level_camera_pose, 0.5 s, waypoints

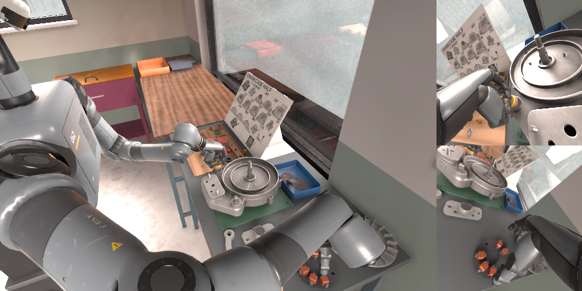R 223 599 349, 1 100 -2, 23 1 97, 96, tips 17 -13 122, 29 106 123, 6 107 125, -13 40 66. L -53 612 727, 2 100 0, -72 1 -69, 0, tips 17 -40 102, 24 -51 104, 6 -45 64, -14 -43 56. Base. Camera 702, -5 58 82, 100 8 0
R556650337501600498523501597096t500500500i500500500m500500500r500500500 L487653432502600500428501431000t500500500i500500500m500500500r500500500 B500500500

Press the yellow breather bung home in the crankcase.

R556650338501600498523502597096 L487651432499600500428499431004t500509506i501490505m500501510r500502509
